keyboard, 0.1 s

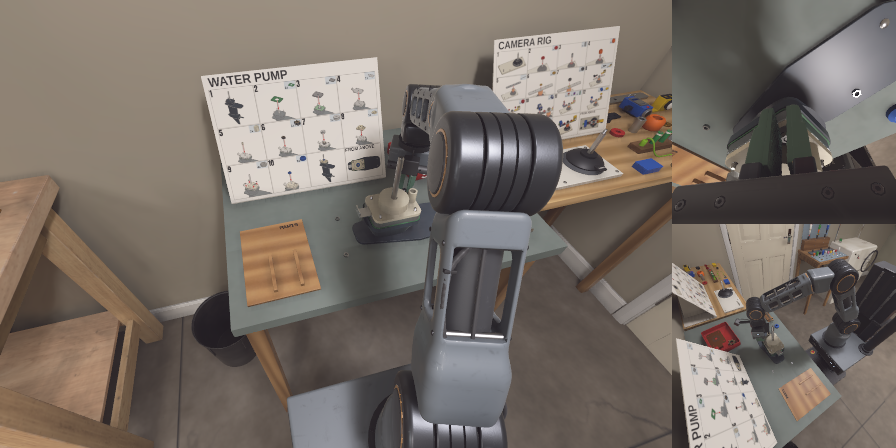R 160 493 561, -2 100 -3, 97 1 -25, 9. Base. Head -14 49. Camera 590, 0 75 66, 100 0 0

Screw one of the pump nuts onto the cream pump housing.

> d2 s2 e11 x9
